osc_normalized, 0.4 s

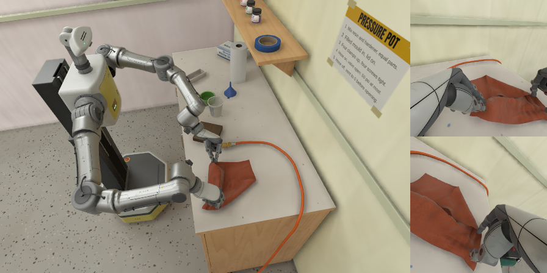R 588 -605 41, 0 0 -100, 95 -31 0, 23, tips 14 24 134, 16 79 136, 7 47 80, -11 44 71. L 620 -417 78, -1 -57 -82, -100 6 -3, 0, tips 17 -43 136, 23 -56 136, 7 -48 68, -11 -47 60. Camera 572 -1055 984, 1 65 -76, 99 -10 -7

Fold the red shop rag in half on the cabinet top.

[-0.006, 0.002, -0.099, 0.000, 0.000, 0.000, 0.56, 0.000, 0.000, 0.000, 0.002, -0.007, -0.005, 0.000, 0.000, 0.000, 0.000, 0.000, 0.000, 0.000, 0.000, 0.000, 0.000, 0.000, 0.000, 1.00, 0.000, 0.000, 0.000, 0.000, 0.000, 0.000, 0.000, 0.000, 0.000, 0.000, 0.000, 0.000]
